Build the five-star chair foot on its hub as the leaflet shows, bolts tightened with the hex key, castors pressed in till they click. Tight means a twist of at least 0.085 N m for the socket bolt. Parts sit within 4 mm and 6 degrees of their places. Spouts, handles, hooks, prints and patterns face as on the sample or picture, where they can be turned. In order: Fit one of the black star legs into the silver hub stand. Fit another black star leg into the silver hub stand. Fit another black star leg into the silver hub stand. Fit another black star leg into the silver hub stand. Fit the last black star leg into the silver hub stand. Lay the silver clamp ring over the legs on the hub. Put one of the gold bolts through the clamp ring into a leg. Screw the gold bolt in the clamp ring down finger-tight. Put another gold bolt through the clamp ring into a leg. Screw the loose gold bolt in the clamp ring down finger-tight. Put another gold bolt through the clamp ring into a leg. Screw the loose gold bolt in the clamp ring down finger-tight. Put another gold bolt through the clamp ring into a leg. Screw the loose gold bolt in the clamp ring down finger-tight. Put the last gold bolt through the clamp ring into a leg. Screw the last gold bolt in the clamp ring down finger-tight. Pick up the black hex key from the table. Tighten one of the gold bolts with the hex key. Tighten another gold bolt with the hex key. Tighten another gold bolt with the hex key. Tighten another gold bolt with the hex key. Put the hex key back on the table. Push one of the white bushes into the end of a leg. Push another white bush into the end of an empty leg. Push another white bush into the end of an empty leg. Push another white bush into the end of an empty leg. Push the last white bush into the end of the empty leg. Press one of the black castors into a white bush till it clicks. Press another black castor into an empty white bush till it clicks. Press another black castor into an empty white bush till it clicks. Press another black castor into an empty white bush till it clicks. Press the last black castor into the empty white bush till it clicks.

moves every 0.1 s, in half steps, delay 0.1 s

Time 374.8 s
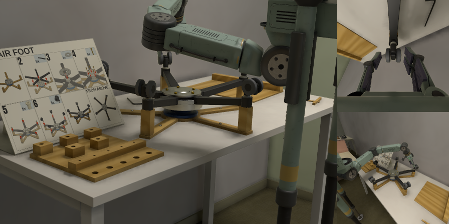C516 R507581762489586551402500479061e497551645

R527426444
R520448461
R513466473
R507486489
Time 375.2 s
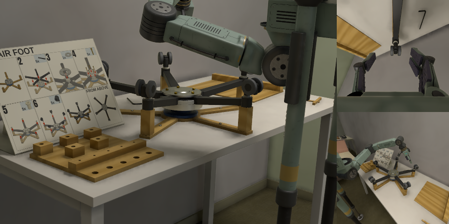C516 R512567751489586551402500479085e497543637

R503494497500500500500
R500500500
hold
hold
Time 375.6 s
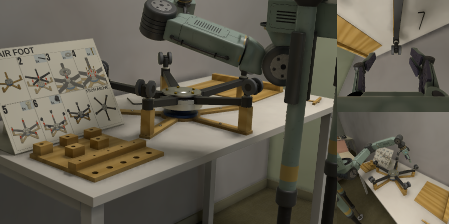C516 R513565749489586551402500479085e497542636

hold
hold
hold
hold
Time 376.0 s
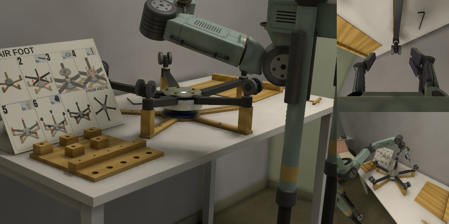C516 R513565749489586550402500479085e497542636

hold
hold
hold
hold
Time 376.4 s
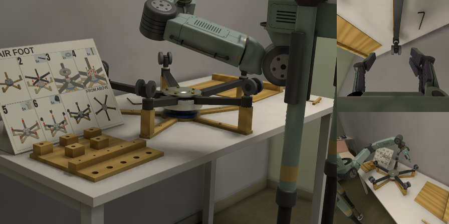C516 R513565749489586550402500479085e497542636

done
